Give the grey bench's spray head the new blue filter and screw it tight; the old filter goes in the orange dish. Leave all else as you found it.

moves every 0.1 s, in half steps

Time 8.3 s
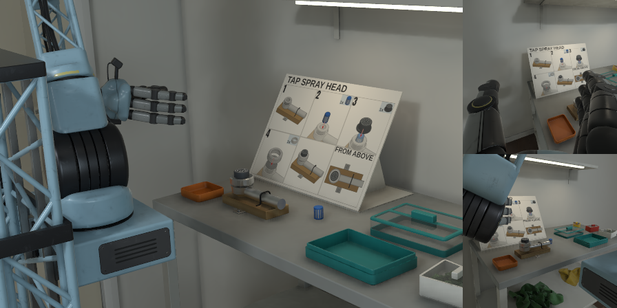C516 R454599733593513533532508406152t500408676i530590678m500590678r470590678e401491651

hold
Ri500503499r500503499
Ri500513494r500513494
Ri500520490r500520490
Ri500528483r500528483
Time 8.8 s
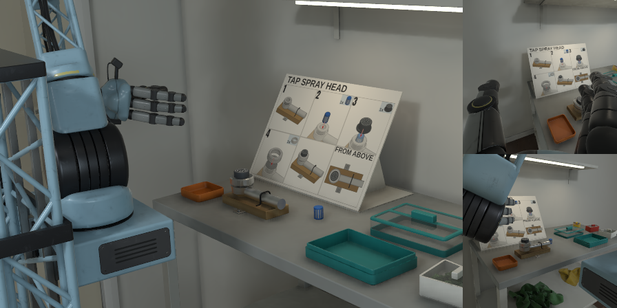C516 R454599733593513533532508406152t500408676i530601673m500590678r470601673e401491651

Ri500522485r500522485
Ri500512491r500512491
Ri500506495r500506495
Ri500503497r500503497
hold
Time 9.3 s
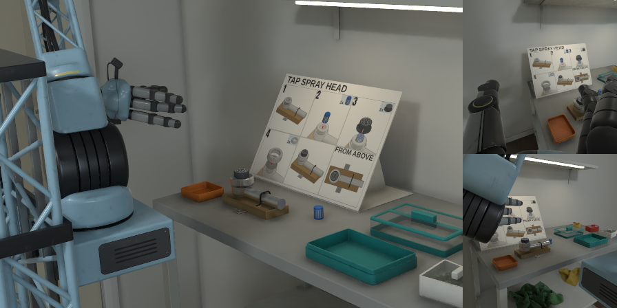C516 R454599733593513533532508406152t500407676i530623659m500590678r470623659e401491651

R503500497510502507500t500504500m500497500
R507502494526508516500t500507500m500493500
R513506490544514525500t500510500m500490500
R516508489557520533500t500510500m500490500
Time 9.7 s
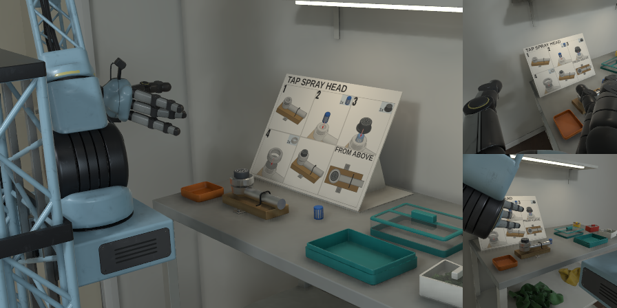C516 R456600732594517531525529408145t500414676i530621660m500583679r470621660e403490650

R516508487567524537500t500510499m500490499
R518508488567526537500t500508499m500490499
R518508488566528535500t500507500m500489500
R518508488566532535500t500506500m500489500
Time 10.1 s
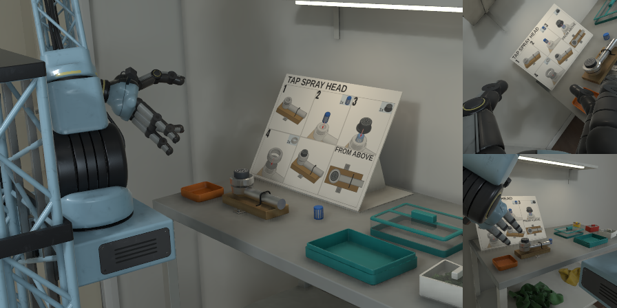C516 R459602730593529524494573432122t500425676i530621660m500570678r470621660e407488646

R517508486566534533500t500507500m500489500
R517508486565536530500t500507500m500489500
R518508488564538528500t500508500m500489500
R519508486564542528500t500508500m500489500e508492486
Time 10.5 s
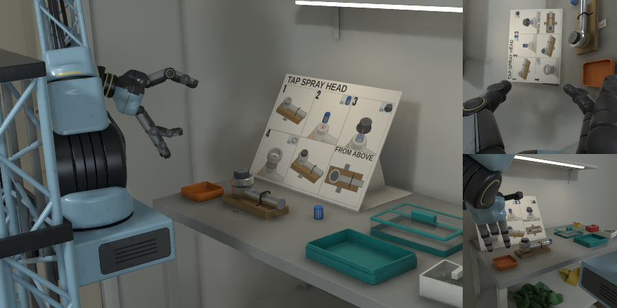C516 R463605727590540517463591482101t500432676i530621660m500556678r470621660e410486643

R519508486562544527500t500509500m500495500
R516508487563544525500t500509499m500495500
R519508486562546522500t500509499m500496500
R519508486563548521500t500509500
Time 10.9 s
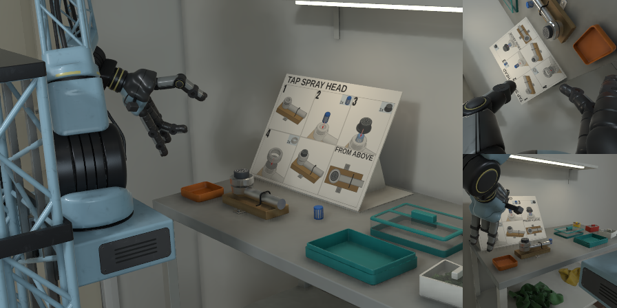C516 R467607724586551509450577540084t500442676i530621660m500549678r470621660e412484641

R518508488561550520500t500509500
R519508486561552520500t500502500i500503497m500493499r500503497
R519508486559554519500t500508500i500500499m500483498r500500499
R519508486558556516500t500502500i500504496m500501500r500504496
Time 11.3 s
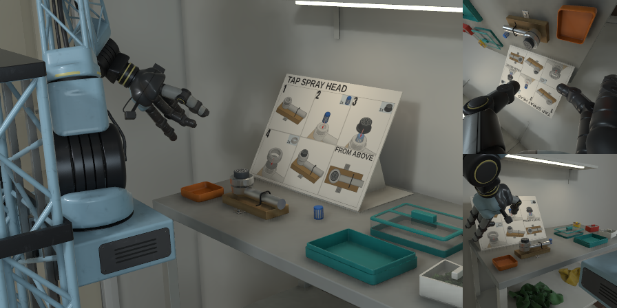C516 R470609721580560503463545581073t500448676i530621661m500544677r470621661e415483639

R518510488558558516500t500503500i500505496r500505496
R519510486558558516500i500505496m500509501r500508493
R520508485557560514500i500505496r500505496
R520508485555562513500e504496491
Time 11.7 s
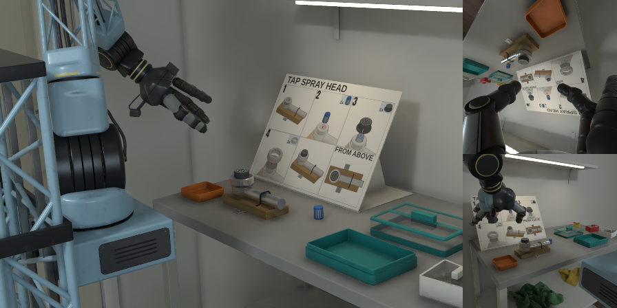C516 R475611718572570497508496600072t500451676i530623658m500546678r470625657e418482637

R518510488553564514500e503496493
R516508487553564514500i500502498
R519508486552566511500
R520510485549568512500
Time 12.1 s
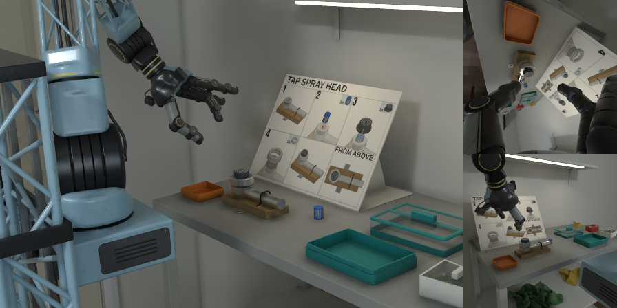C516 R479613715562578494555462574072t500451676i530623659m500546678r470625657e419481635

R520510485547570512500
R519508486545570511500
R519508486545572511500
R519508486543574512500
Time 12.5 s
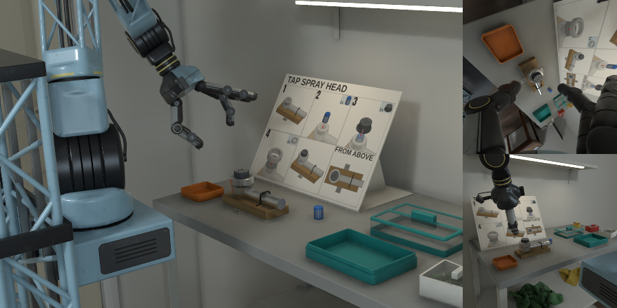C516 R482616712551586492585451519072t500451676i530623659m500546678r470625657e421481634

R520510485540574513500
R519510486538576512500
R519508486536578511500
R519508486534578512500
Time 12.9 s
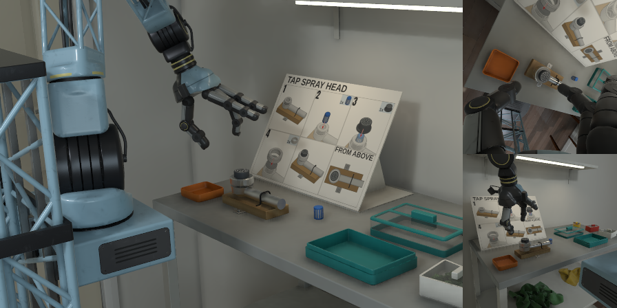C516 R486618709538592492581463454072t500451676i530623659m500546678r470625657e424480633

R520510485531578513500
R522510485529580514500
R520510485527582514500
R520508485524582515500e506504507
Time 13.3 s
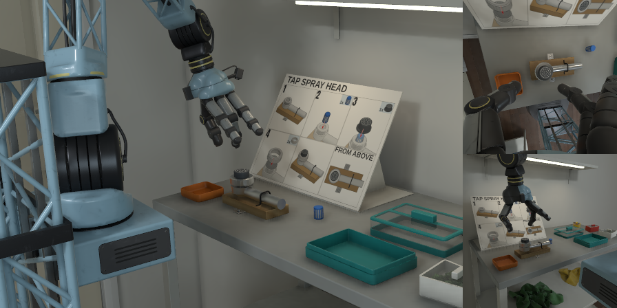C516 R490620707525597494546482413072t500451676i530623659m500546678r470625657e427480633

R519508486522582516500
R519510486517582516500
R522510485514580517500
R519510486512578518500
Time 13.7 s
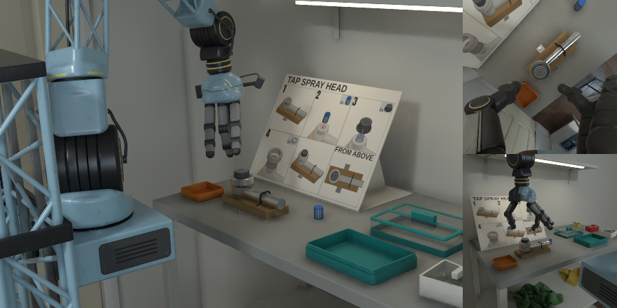C516 R494622703509600498478500402072t500451676i530623659m500546678r470625657e429481636

R515506489508564517500
R510502491504544511500
R507500494502526505500
R502502496
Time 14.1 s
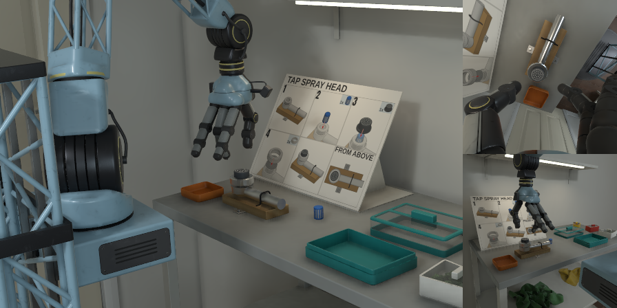C516 R497623702501600500445501416072t500451676i530623659m500546678r470625657e431482638

R500504500
hold
hold
R501502498i500502498
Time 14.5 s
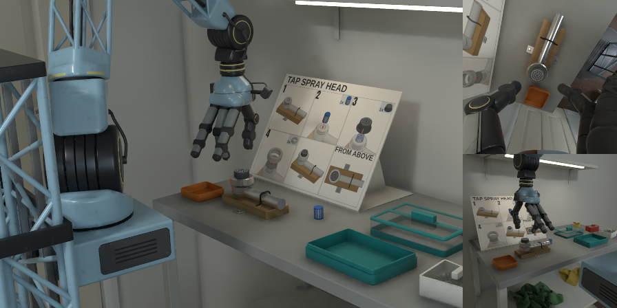C516 R497624701500600500444500417072t500451676i530623659m500546678r470625657e431482639

R503514499t500502500m500498500
R506528502t500505500i500500499m500493500r500498502
R508546506t500501500i500502498m500498500r500500499
R508558506i500505496m500501500
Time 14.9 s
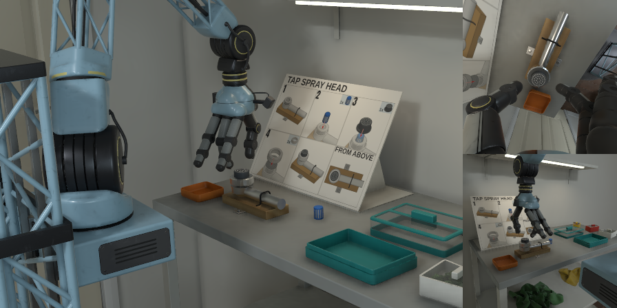C516 R498631702500600500444500417066t500453676i530620661m500542678r470623659e432485644

R506560502t500499500i500503497
R504552502t500502500i500504496m500498500r500503497
R500538500502500501500t500505500m500495500
R501524498
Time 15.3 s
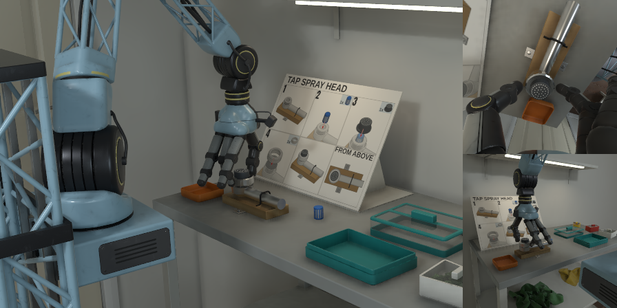C516 R498642702500600500444500417063t500455676i530624657m500541678r470620661e435489652

R500510500t500505500m500495500
R498502499500500500500t500505500m500495500
Rt500505500m500495500
Rt500505500m500501500
Rt500507499i500497503m500489498r500503497
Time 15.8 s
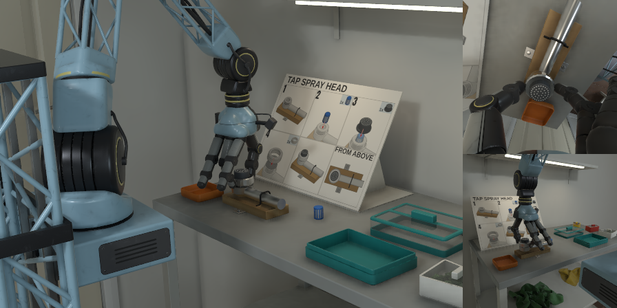C516 R498642702500600500444500417056t500459676i530625656m500538678r470620661e435490653

Rt500515496i500493506m500476493r500499500
Rt500521494i500493506m500466489r500496504
Rt500521494i500492506r500494505
R501500498500498500500t500522494i500492506m500467489r500495504
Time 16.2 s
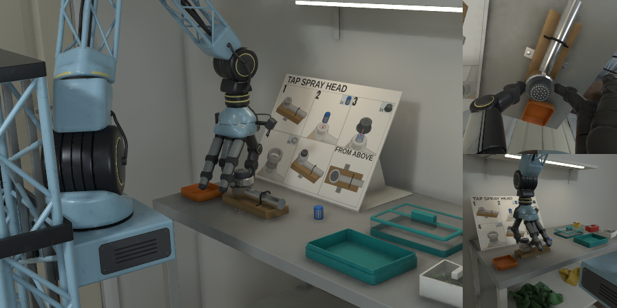C516 R498643702500600500444500417052t500461676i530618663m500536678r470615665e435490653

R501498498500482500500i500492506r500494504
R501498498500462500500i500492505
R501498498500436500500i500492505r500497502
R501498498500414500500i500492505
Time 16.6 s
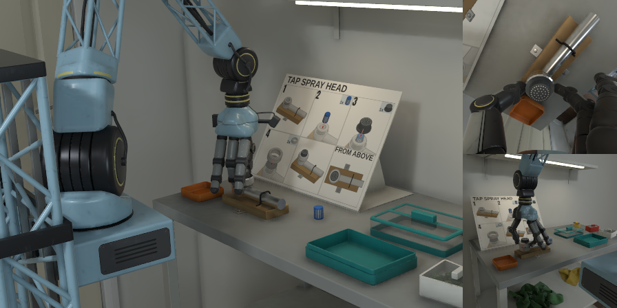C516 R498643702500600500476500403052t500461676i530607670m500536678r470605672e438489651

R503498499500404500500i500492505
R503498499500404500500i500492505
R503498499500406500500
R503498499502406501500
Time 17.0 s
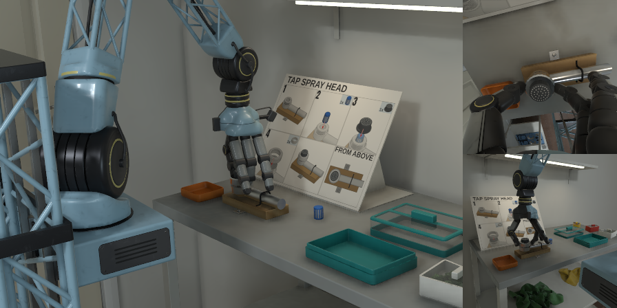C516 R498643702500600499547500411052t500461676i530598675m500536678r470605672e444487647

R503498499502406501500
R503498499500406500500i500500499
R504498500500406500500
R504498500502408501500
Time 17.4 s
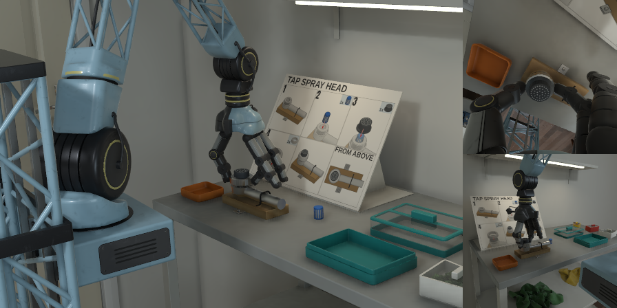C516 R498642702500600499593500464052t500461676i530597675m500536678r470605672e450486643

R504498500502408501500i500497501
R504498502500406500500
R504498502500406500500
R504498502502408501500
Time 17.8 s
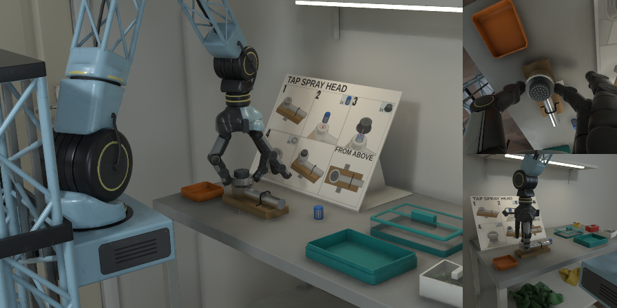C516 R499642702500600499597500526052t500461676i530595676m500536678r470605672e455486640

R504498502502408501500
R502498501500406500500
R502498501500406500500
R502498501500408500500
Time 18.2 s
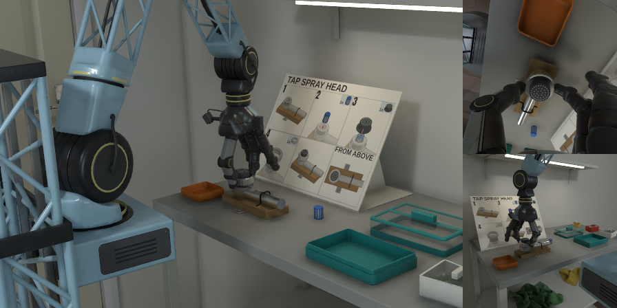C516 R499642702500600500556500583052t500461676i530595676m500536678r470606672e460486636

R502498501500408500500
R501498503500406500500
R502498501500406500500
R502498501500408500500
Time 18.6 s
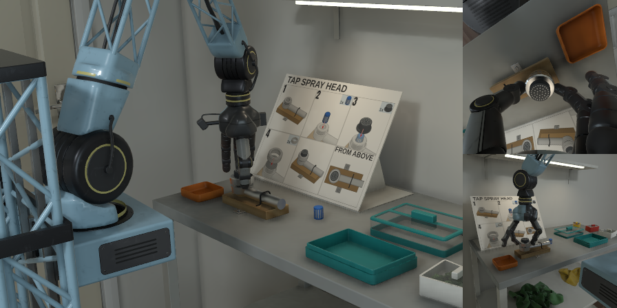C516 R499642702500600500488500599052t500461676i530595676m500536678r470606672e465486633

R500498500499408502500
R500500500499406502500
R500500500500406500500
R500498500500408500500
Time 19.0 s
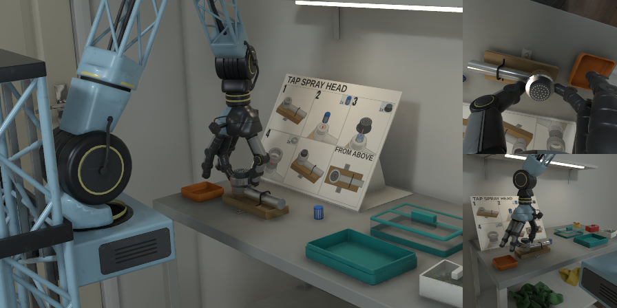C516 R499642703500600500421500561052t500461676i530595676m500536678r470606672e471487629

R500500500500408500500
R501500498500406500500
R501498498500406500500
R501500498500406500500
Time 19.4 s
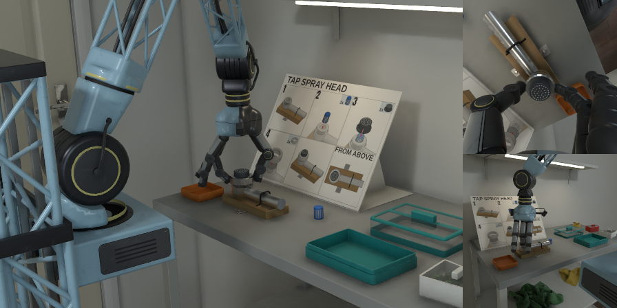C516 R498642703500600500400500494052t500461676i530595676m500536678r470606672e478489625

R501500498500406500500
R501500498500404500500
R502500496500402500500
R502500496500404500500t500520495m500470491
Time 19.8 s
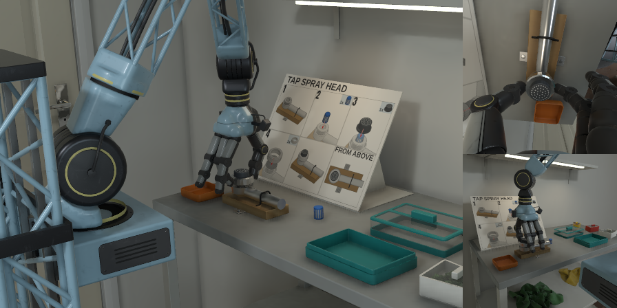C516 R498642703500600500424500435052t500461676i530595676m500536678r470606672e486491621

R502500496500416500500t500509498m500486497r500501499
R503500497500434500500t500500499m500500501r500501500
R503500497500462500500t500499500m500501500r500501500
R503500497500486500500
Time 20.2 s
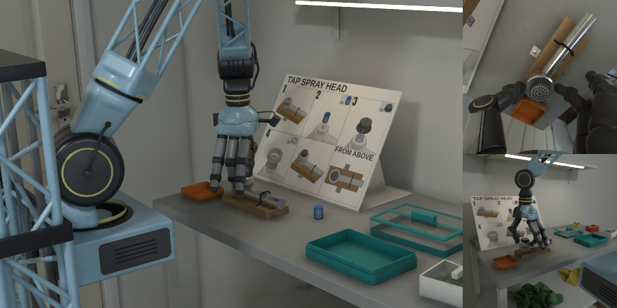C516 R499642702499600500465500406056t500459675i530595676m500539678r470606672e492494617

Rt500499500m500500499
Rt500499500m500501500
Rt500495500i500505497m500505500r500504497
Rt500494500i500516492m500505500r500512492
Rt500496500i500517491r500510493
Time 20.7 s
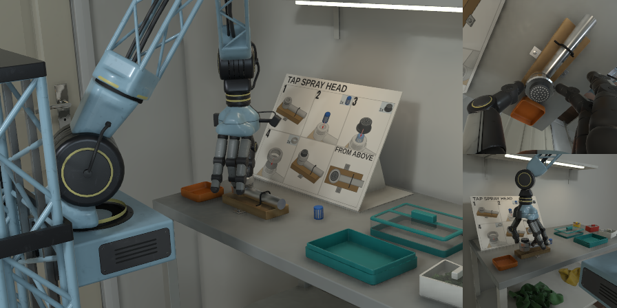C516 R499642702500600500466500406061t500457676i530597675m500541678r470605672e492494617

Ri500520488m500501500r500516488
R498500499500518500500i500515489r500511491
R497500501500542500500i500511491r500509493
R497500501500566500500i500506495r500506495
